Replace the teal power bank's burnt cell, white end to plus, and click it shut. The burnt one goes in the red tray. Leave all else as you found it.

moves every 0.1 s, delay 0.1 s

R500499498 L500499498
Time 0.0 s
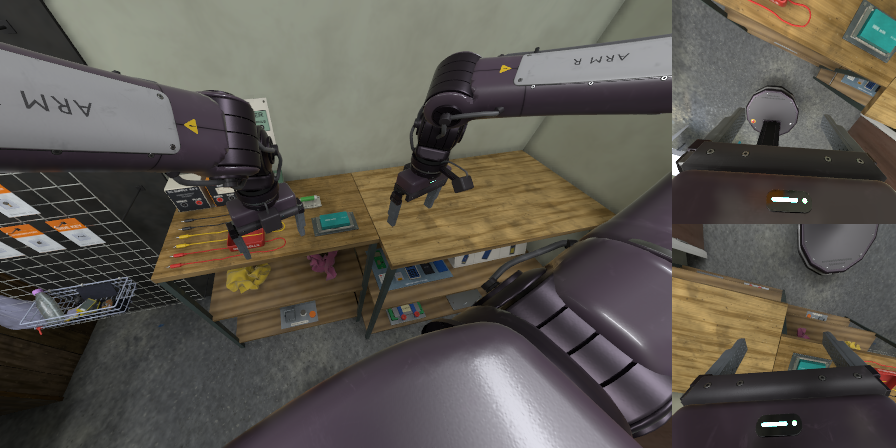C548 R544601344500600500413500451110e595511292 L466598321500600500587500549110e440494250

B502501501
B508505503
B516511506
B524516508
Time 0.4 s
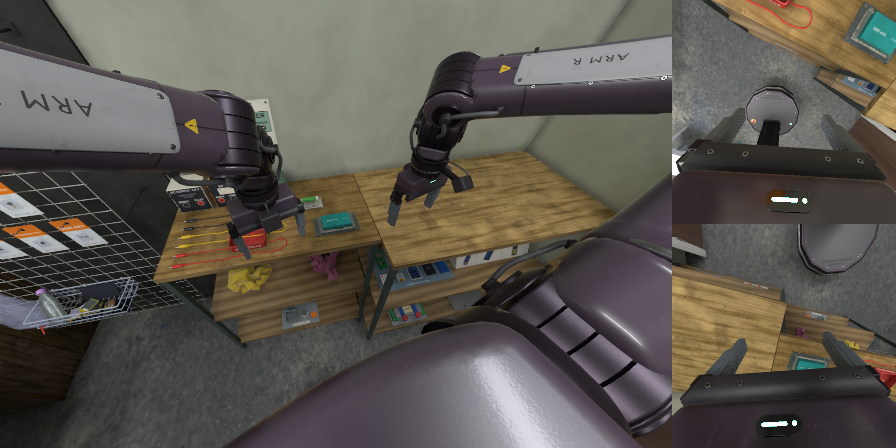C548 R544601344499600500413500451110e595511293 L465598321499600500587501549110e439494251

B530520511
B536524514
R499499499 B541527515
B544529516
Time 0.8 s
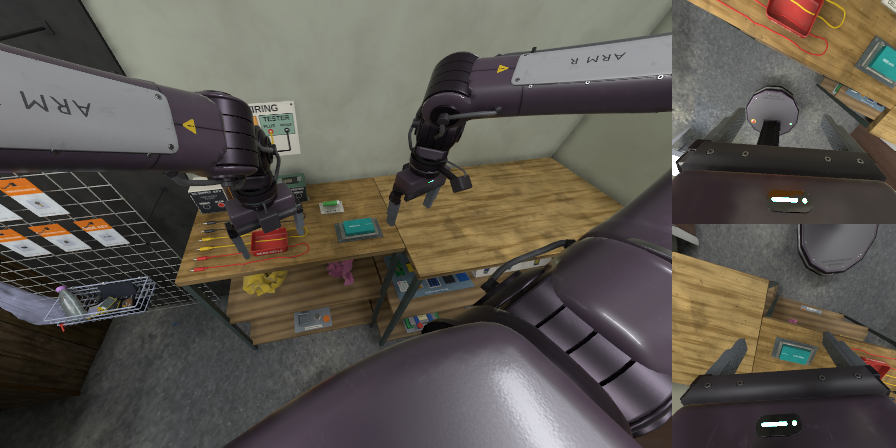C548 R544601344500600500413500451110e597511291 L465598321500600500587500549110e442494250

B546531517
L500499498 B548533518
B549533518
B548532518
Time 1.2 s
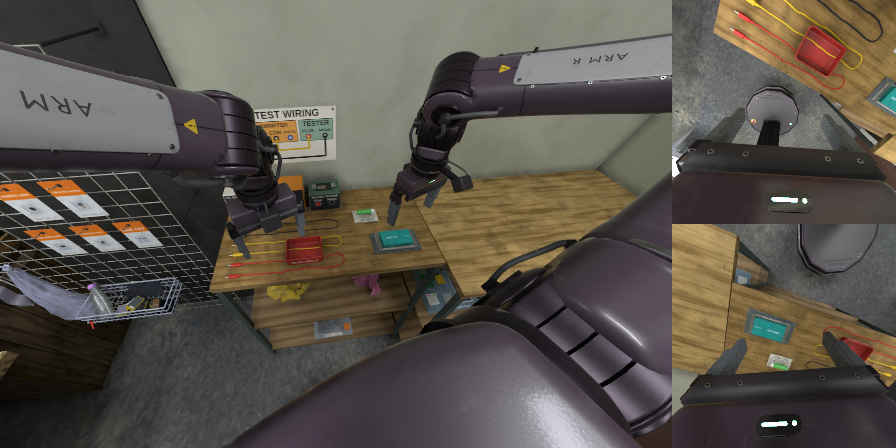C548 R544601344500600500413500451110e594511292 L465598321500600500587500549110e439494250

B545530517
B541527516
B536524514
B531520511
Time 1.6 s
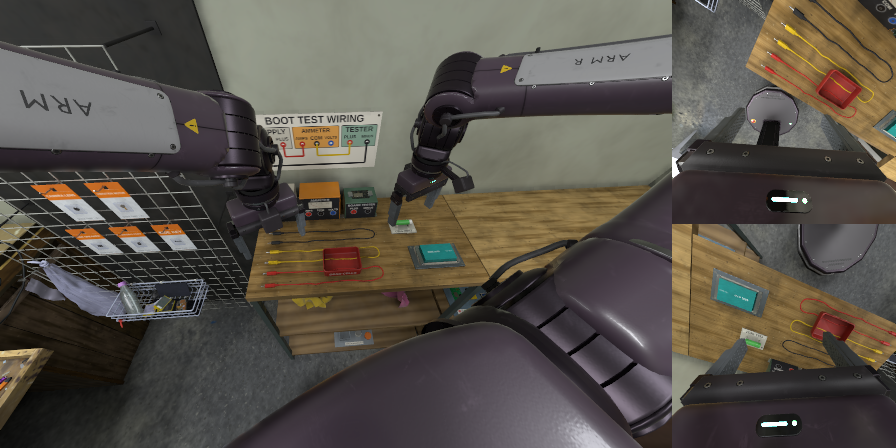C548 R545601344500600500413500451110e599511290 L466598320500600500587500549110e443494249

B524516509
B517512507
B510507504
hold
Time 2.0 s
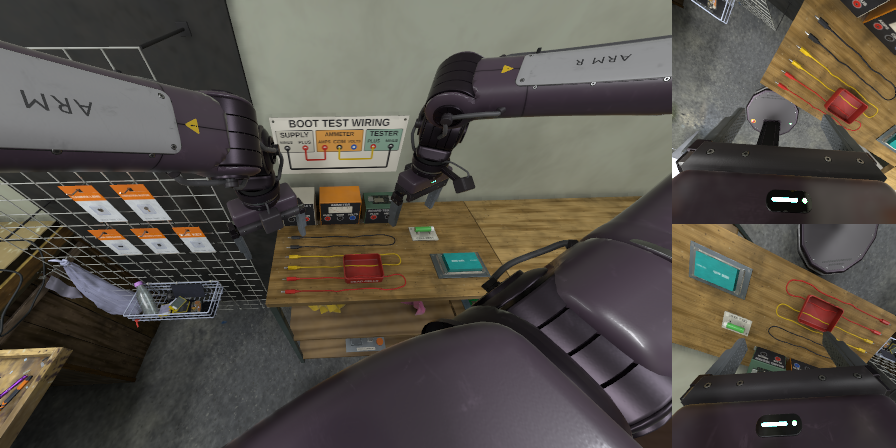C548 R545601344500600500413500451110e597511291 L466598320500600500587500549110e442494249

hold
R509502497500496500470 B500500500
R515506497500490500500
R523510498500484500500
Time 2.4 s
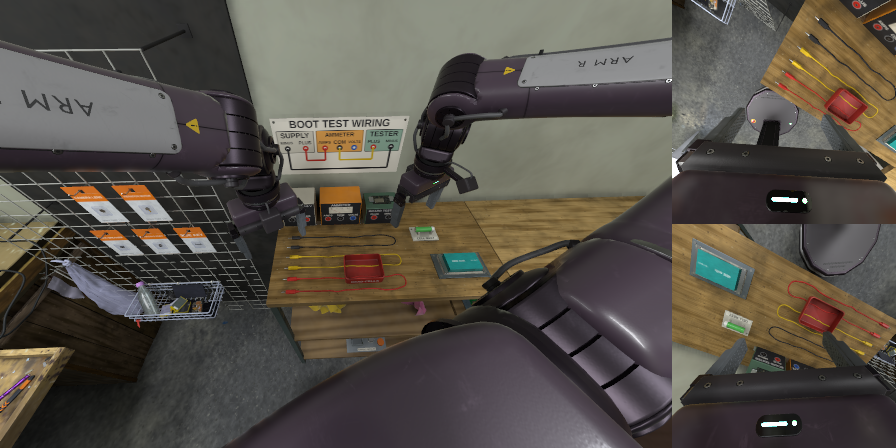C548 R547602344500600500415500447110e595511292 L466598321500600500587500549110e439494251

R533513497500479500500
R540515496501476500500
R544516495501475499500e505494481
R545516494500474499500e501491484
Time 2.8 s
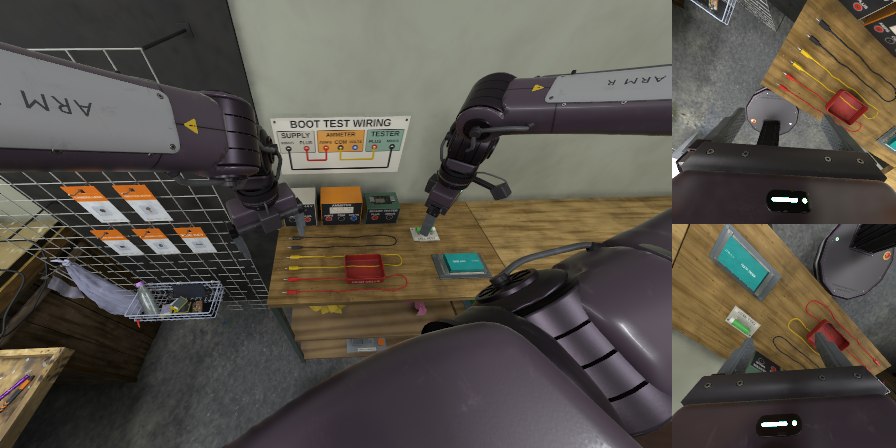C548 R562609342499600500437500422081e601513284 L466598321500600500587500549110e440494250

R544516495500474500500e499492488
R542517496501474500500
R542518496501474499500
R539521496500476499500
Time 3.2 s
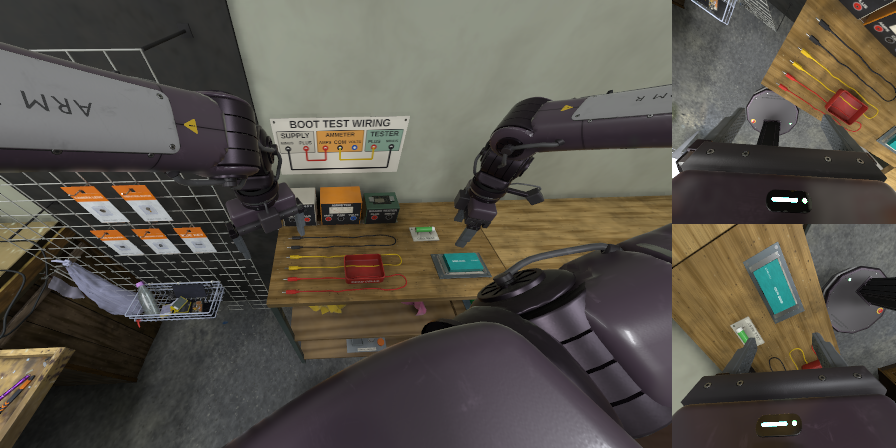C548 R582617341499600500473500404080e601509278 L465598321500600500587500549110e439494251

R533525496500480500500
R524529496501485500500
R515530497501490499500
R507526498500495499500
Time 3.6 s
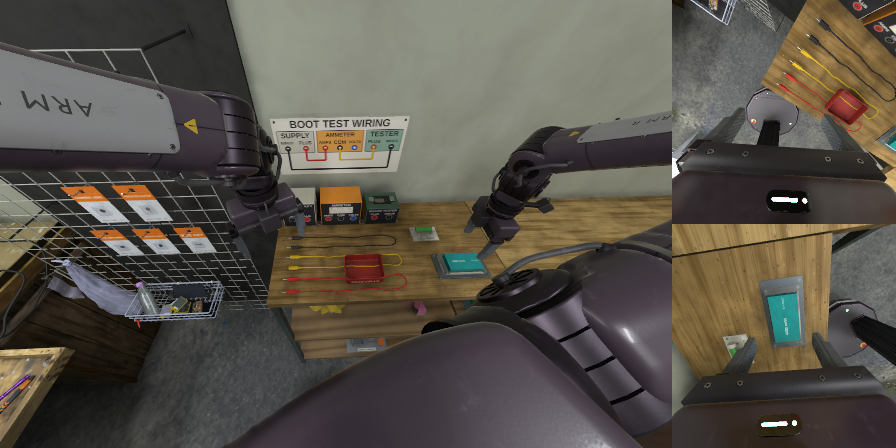C548 R594627340499600500498500400080e601511279 L465598321500600500587500549110e439494251

R502520499
R500510498
R500503498501500500500
hold
